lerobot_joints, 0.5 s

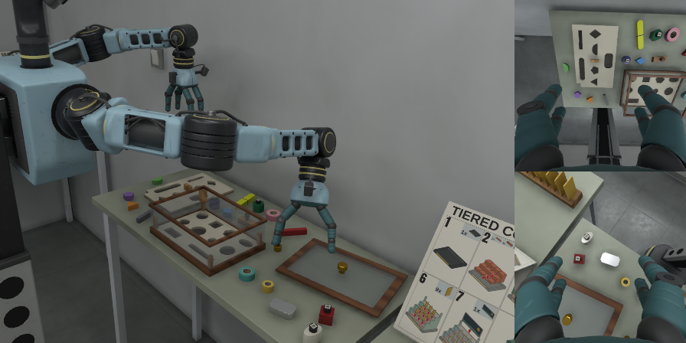R joints 115 79 -128 86 -98 102 60, 362 -564 170, -39 -27 -88, -57 82 0, 104, tips 19 -59 131, 19 60 132, -19 60 132, -19 -60 132. L joints 103 20 -88 85 -78 98 -23, 482 37 301, 0 0 -100, 2 -100 0, 104, tips 19 60 131, 19 -60 131, -19 -60 131, -19 61 131. Torso joints 745. Base. Camera -318 -1092 704, 65 65 -40, 72 -69 4
{"right_j1.pos": 115.4, "right_j2.pos": 78.8, "right_j3.pos": -127.9, "right_j4.pos": 86.0, "right_j5.pos": -98.2, "right_j6.pos": 101.8, "right_j7.pos": 60.1, "right_grip.pos": 93, "right_thumb_x.pos": 18.6, "right_thumb_y.pos": -59.5, "right_thumb_z.pos": 131.5, "right_index_x.pos": 18.6, "right_index_y.pos": 60.2, "right_index_z.pos": 131.6, "right_middle_x.pos": -18.6, "right_middle_y.pos": 60.2, "right_middle_z.pos": 131.6, "right_ring_x.pos": -18.6, "right_ring_y.pos": -60.2, "right_ring_z.pos": 131.6, "left_j1.pos": 103.0, "left_j2.pos": 19.7, "left_j3.pos": -87.5, "left_j4.pos": 84.6, "left_j5.pos": -78.4, "left_j6.pos": 97.9, "left_j7.pos": -23.1, "left_grip.pos": 93, "left_thumb_x.pos": 18.6, "left_thumb_y.pos": 59.7, "left_thumb_z.pos": 131.4, "left_index_x.pos": 18.6, "left_index_y.pos": -60.5, "left_index_z.pos": 131.5, "left_middle_x.pos": -18.6, "left_middle_y.pos": -60.5, "left_middle_z.pos": 131.5, "left_ring_x.pos": -18.6, "left_ring_y.pos": 60.6, "left_ring_z.pos": 131.4, "t1.pos": 745.5, "forward.pos": 0.0, "left.pos": 0.0, "turn_left.pos": 0.0}

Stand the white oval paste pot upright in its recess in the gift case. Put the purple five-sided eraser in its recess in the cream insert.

{"right_j1.pos": 115.6, "right_j2.pos": 81.8, "right_j3.pos": -127.7, "right_j4.pos": 84.5, "right_j5.pos": -100.9, "right_j6.pos": 101.4, "right_j7.pos": 56.1, "right_grip.pos": 57, "right_thumb_x.pos": 18.6, "right_thumb_y.pos": -37.9, "right_thumb_z.pos": 131.5, "right_index_x.pos": 18.6, "right_index_y.pos": 40.3, "right_index_z.pos": 131.6, "right_middle_x.pos": -18.6, "right_middle_y.pos": 40.3, "right_middle_z.pos": 131.6, "right_ring_x.pos": -18.6, "right_ring_y.pos": -40.3, "right_ring_z.pos": 131.6, "left_j1.pos": 102.2, "left_j2.pos": 32.7, "left_j3.pos": -87.9, "left_j4.pos": 105.4, "left_j5.pos": -78.0, "left_j6.pos": 95.6, "left_j7.pos": -5.0, "left_grip.pos": 56, "left_thumb_x.pos": 18.6, "left_thumb_y.pos": 37.8, "left_thumb_z.pos": 131.4, "left_index_x.pos": 18.6, "left_index_y.pos": -39.3, "left_index_z.pos": 131.5, "left_middle_x.pos": -18.6, "left_middle_y.pos": -39.3, "left_middle_z.pos": 131.5, "left_ring_x.pos": -18.6, "left_ring_y.pos": 39.4, "left_ring_z.pos": 131.4, "t1.pos": 745.5, "forward.pos": -0.1, "left.pos": 0.0, "turn_left.pos": 0.0}
